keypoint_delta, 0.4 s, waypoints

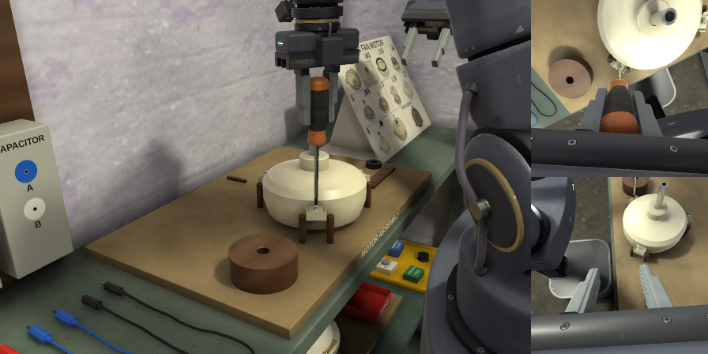R 288 128 913, -40 71 -58, -83 -1 56, 46. L 70 174 689, 0 100 0, 92 0 39, 29. Base. Camera 405, -1 37 93, 100 3 0

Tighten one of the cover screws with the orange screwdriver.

R500500500500500501500500501 L502504499473499473528499531 B500500500
